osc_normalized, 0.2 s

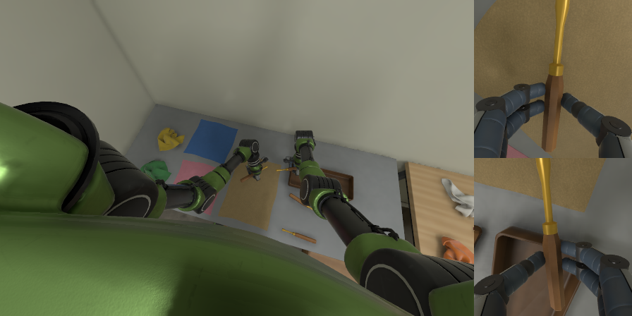R 530 -182 883, 0 0 -100, 92 40 0, 15, tips 0 -16 145, 12 16 146, -12 16 146. L 431 31 867, 0 0 -100, -68 -73 0, 15, tips 0 17 146, 12 -16 146, -12 -16 146. Base. Head 18 66. Camera 92 18 1822, 39 13 -91, 30 -95 0

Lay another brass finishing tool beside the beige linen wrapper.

[0.000, 0.000, 0.000, 0.000, 0.000, 0.000, 1.00, 0.000, 0.000, 0.000, 0.000, 0.000, 0.000, 0.000, 0.000, 0.000, -0.042, -0.012, -0.014, -0.002, 0.006, -0.186, 1.00, 0.000, 0.000, 0.000, 0.000, 0.000, 0.000, 0.000, 0.000, 0.000, 0.000, 0.000, 0.000, 0.000, 0.000]
